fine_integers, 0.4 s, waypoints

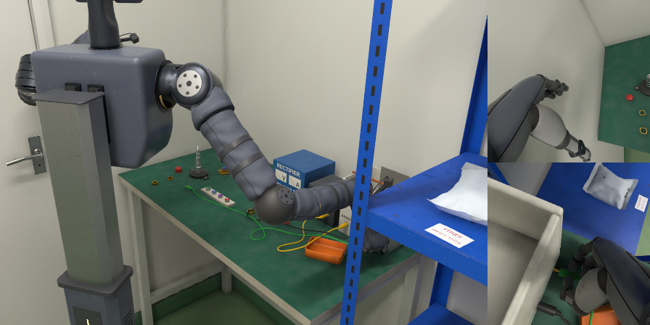R 286 -667 31, 54 19 -82, -51 -71 -50, 0, tips 17 37 106, 19 58 107, 6 45 63, -10 43 56, -22 42 51. L 560 252 404, 0 0 -100, -100 0 0, 96, tips 15 12 123, 21 -106 124, 4 -106 125, -13 -107 122, -28 -104 102. Base. Camera -917 -642 785, 88 27 -39, 29 -96 0
28635,-66651,3130,-25101,9355,-6536,0,1711,3675,10613,1904,5827,10678,617,4459,6313,-1005,4301,5588,-2199,4196,5067,56011,25235,40355,-22214,22213,-8,9600,1503,1199,12308,2111,-10566,12423,400,-10619,12530,-1255,-10690,12154,-2814,-10437,10222,0,0,0

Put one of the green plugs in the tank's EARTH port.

29231,-66966,3084,-25074,9158,-6846,0,1920,4897,10053,2147,4436,9699,618,4467,6315,-1035,4239,5615,-2145,4151,5098,56068,25211,40326,-22217,22215,0,9600,1501,1197,12309,2112,-10565,12424,400,-10618,12530,-1257,-10691,12154,-2815,-10437,10222,5,0,2
